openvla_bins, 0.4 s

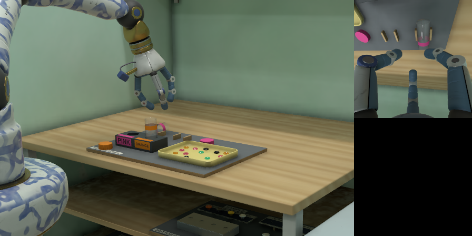R -42 -43 1594, 32 90 31, -24 -24 94, 47, tips 0 -31 147, 27 16 147, -27 16 147. Base. Camera 406, -3 -98 -22

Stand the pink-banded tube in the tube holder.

135 142 156 104 97 172 84 128 128 128 128 128 128 128 128 128 128 128 128
